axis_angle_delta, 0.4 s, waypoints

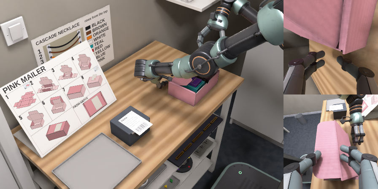R 429 -49 215, -5 72 -69, 100 -1 -9, 43, tips 0 -31 145, 12 30 147, -12 30 146. L 557 62 53, -2 -76 -64, 0 64 -76, 27, tips 0 23 146, 12 -21 147, -12 -21 146. Base. Camera -62 1018 927, 48 -59 -65, -78 -62 -1

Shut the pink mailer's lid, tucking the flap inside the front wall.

right position: 0.1 -0.1 -0.1; rotation: 0.05 0.98 0.19 1.1; gripper: 4.3; thumb: 0.0 0.0 0.0; index: 0.0 0.1 0.0; middle: 0.0 0.0 0.0
left position: -0.3 -0.1 -0.1; rotation: -0.52 0.44 0.73 0.1; gripper: 2.7; thumb: 0.0 0.0 0.0; middle: 0.0 0.0 0.0
base: 0.0 0.0 0.0
